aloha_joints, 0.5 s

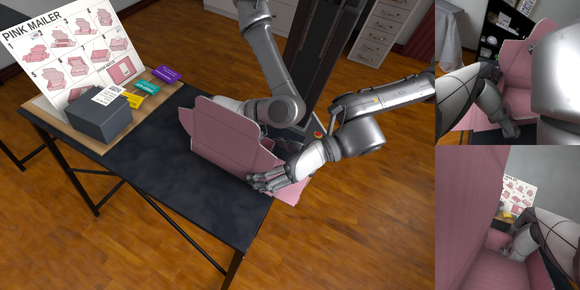R joints 56 -3 -88 40 30 -111 163, 652 -97 773, 27 -41 -87, -11 -91 40, 5, tips 15 30 134, 19 51 133, 8 51 133, -12 47 60. L joints 22 31 -43 86 58 -21 50, 647 82 779, -1 -86 -51, -100 -3 6, 104, tips 8 17 129, 25 -122 130, 6 -121 131, -11 -120 127. Torso joints 781. Base. Camera 1060 161 1308, -57 -28 -78, -52 85 7
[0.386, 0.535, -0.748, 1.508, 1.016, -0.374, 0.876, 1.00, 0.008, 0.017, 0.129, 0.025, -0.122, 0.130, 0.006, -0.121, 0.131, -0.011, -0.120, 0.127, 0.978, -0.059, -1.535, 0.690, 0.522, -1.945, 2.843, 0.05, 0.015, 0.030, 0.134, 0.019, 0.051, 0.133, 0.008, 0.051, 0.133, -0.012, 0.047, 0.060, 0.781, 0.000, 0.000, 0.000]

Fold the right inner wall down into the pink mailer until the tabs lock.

[0.380, 0.538, -0.745, 1.518, 1.009, -0.373, 0.877, 1.00, 0.008, 0.017, 0.129, 0.025, -0.116, 0.132, 0.006, -0.119, 0.131, -0.011, -0.120, 0.127, 0.976, -0.055, -1.527, 0.704, 0.511, -1.959, 2.847, 0.00, 0.019, 0.067, 0.120, 0.021, 0.040, 0.128, 0.005, 0.041, 0.127, -0.011, 0.047, 0.060, 0.780, 0.000, 0.000, 0.000]
